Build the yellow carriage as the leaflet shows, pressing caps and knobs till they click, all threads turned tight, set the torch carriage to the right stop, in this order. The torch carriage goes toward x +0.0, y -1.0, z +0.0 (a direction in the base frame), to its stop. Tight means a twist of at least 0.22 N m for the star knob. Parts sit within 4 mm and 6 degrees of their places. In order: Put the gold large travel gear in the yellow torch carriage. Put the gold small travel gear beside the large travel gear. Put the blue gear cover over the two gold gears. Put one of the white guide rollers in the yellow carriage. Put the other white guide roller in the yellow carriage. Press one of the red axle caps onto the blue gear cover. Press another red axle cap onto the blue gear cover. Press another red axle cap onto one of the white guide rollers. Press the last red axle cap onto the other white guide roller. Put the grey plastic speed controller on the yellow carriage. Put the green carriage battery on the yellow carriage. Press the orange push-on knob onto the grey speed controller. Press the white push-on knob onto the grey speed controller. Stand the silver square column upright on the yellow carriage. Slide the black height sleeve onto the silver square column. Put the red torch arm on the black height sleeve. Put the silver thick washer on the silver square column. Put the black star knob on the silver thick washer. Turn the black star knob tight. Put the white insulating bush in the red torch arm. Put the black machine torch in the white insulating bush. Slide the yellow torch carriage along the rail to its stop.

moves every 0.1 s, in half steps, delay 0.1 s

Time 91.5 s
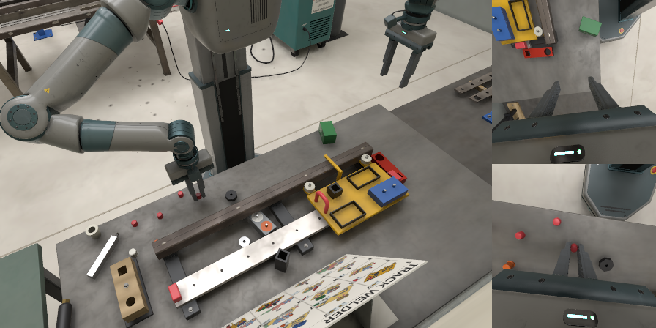C549 R448700391501600500588499547016e367610385 L607646460500600500452500588069e643573537

R572410498
R603430495
R623452496
R634472495
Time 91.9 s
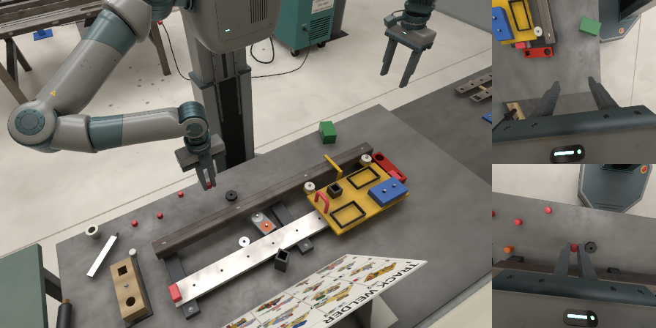C549 R464685390501600501588499547016e380613376 L607646460500600500452500588069e643573537

R637480495
R637484495
R637484495
R637486495499502498500
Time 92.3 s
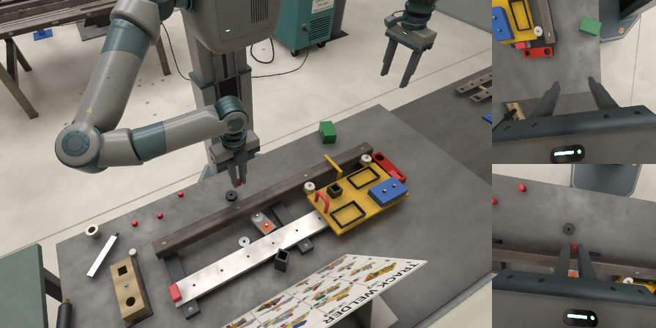C549 R488683389500600501588500547016e406621369 L607646460500600500452500588069e643573537

R637486495
R639484494
R637484495
R637484495
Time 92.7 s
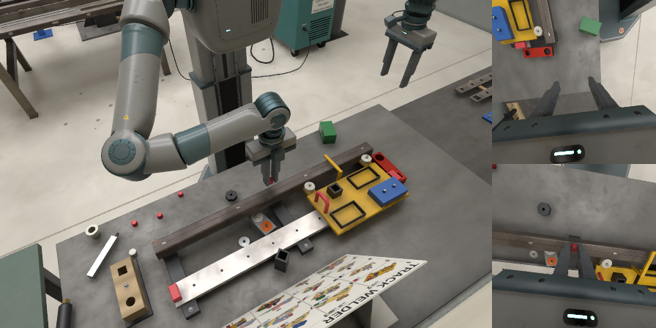C549 R512680388500600501589500546016e430624366 L608646460500600500452500588069e643573537

R637486495
R636486494
R636484494499502498500
R636484494
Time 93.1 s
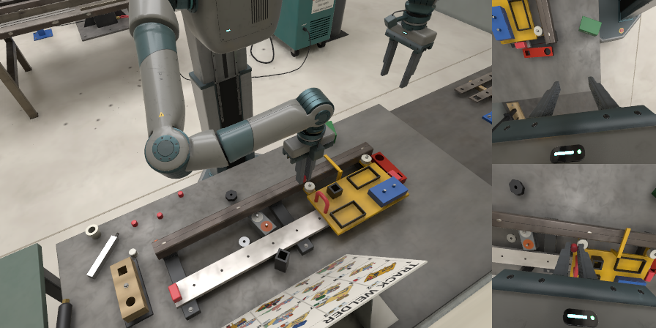C549 R533679388500600501589500546016e448623367 L608646460500600500452500588069e643573537

R636484494
R636484494
R636484494
R636484494e627468550
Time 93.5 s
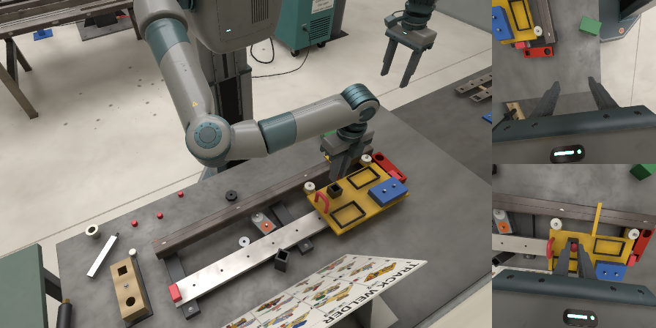C549 R557676387499600501589500545016e471618371 L608646460500600500452500588069e643573537

R636486494e628464558
R637486493e629458567
R635488492e629452577
R623506493
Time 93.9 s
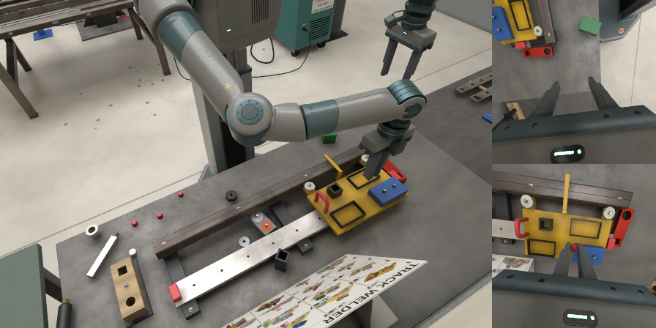C549 R583674386499600502589500545016e498610383 L608646460500600500452500588069e643573537

R604526494
R568544496
R535546494497502495500
R509534496
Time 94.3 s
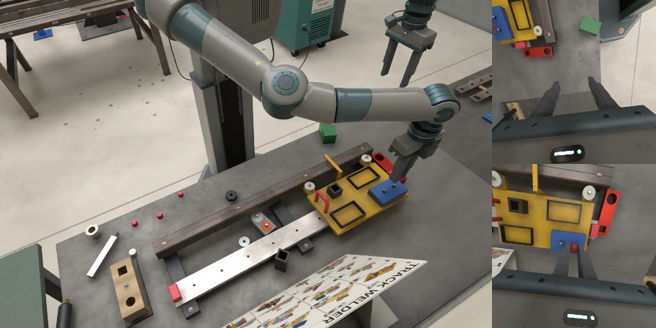C549 R598680385500600501589500545016e513605397 L608646460500600500452500588069e643573536

R499518496
hold
R496500501500500500500
hold
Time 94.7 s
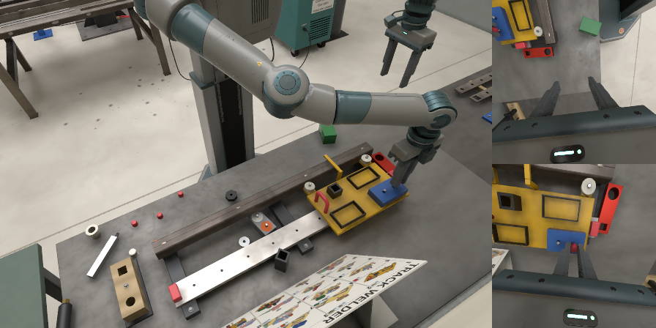C549 R598682384501600500590499544016e513606397 L607646460500600500452500588069e643573536

hold
hold
hold
R493496500
hold
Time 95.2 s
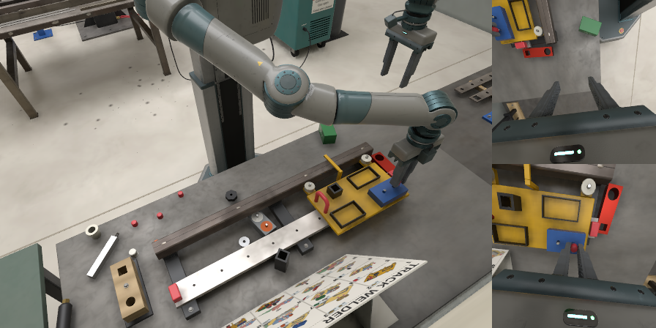C549 R598682385501600500590499545016e513606397 L608646460500600500452500588069e643573537

R494496502
hold
hold
R494500502
R494504502
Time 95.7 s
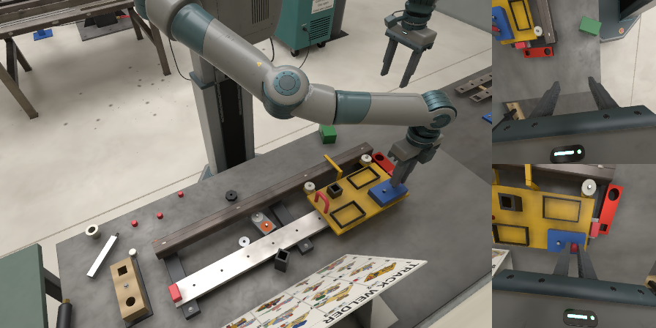C549 R598682385501600501590499545016e513607397 L608646460500600500452500588069e643573537

R493506500
R494504502
R496506501
R497508502
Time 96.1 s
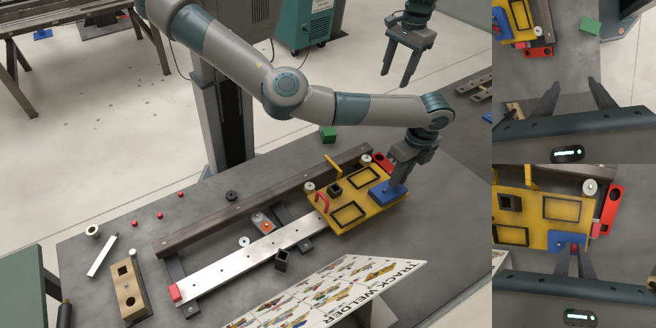C549 R597684385501600501590499545016e512607397 L608646460500600500452500588069e643573537

R497512502
R496514501
R496512501
R496510501500500500500
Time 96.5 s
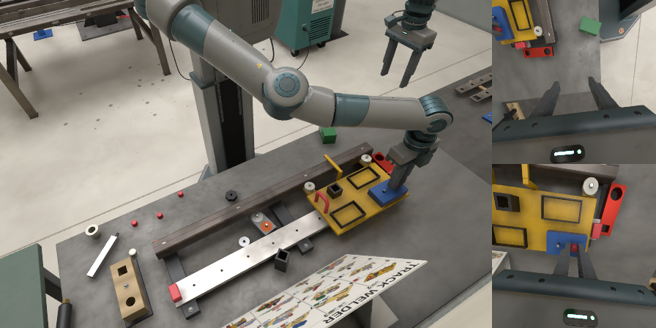C549 R597686385501600501590499544016e513608398 L608646460500600500452500588069e643573537

R497510502
R497514502
R497516502
R497512502
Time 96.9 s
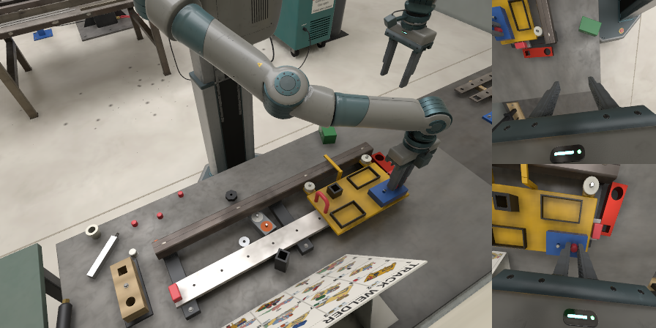C549 R597686385501600500590499545016e513608398 L607646460500600500452500588069e643573537

R497504502
R497494502
R497492502
hold
